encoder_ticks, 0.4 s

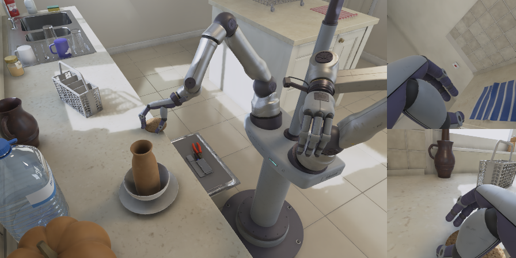R joints -11 30 113 44 -33 -11, 609 -190 24, 50 35 -79, 79 -55 26, 44, tips 17 21 137, 25 82 138, 5 82 138, -15 83 133. L joints -34 -19 137 -91 82 104, 358 362 304, 39 42 -82, -56 -60 -57, 28, tips 17 -29 137, 24 -73 137, 6 -73 137, -14 -75 134. Camera 797 686 770, -31 -69 -65, -92 40 0
1924,2384,3339,2544,1672,1928,44,17,21,137,25,82,138,5,82,138,-15,83,133,1666,1835,3605,1018,2983,3234,28,17,-29,137,24,-73,137,6,-73,137,-14,-75,134

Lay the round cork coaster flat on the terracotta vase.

1922,2377,3350,2541,1667,1932,45,15,20,137,25,82,138,5,82,138,-15,81,134,1666,1835,3605,1018,2983,3234,28,17,-29,136,24,-74,137,5,-73,137,-14,-75,134
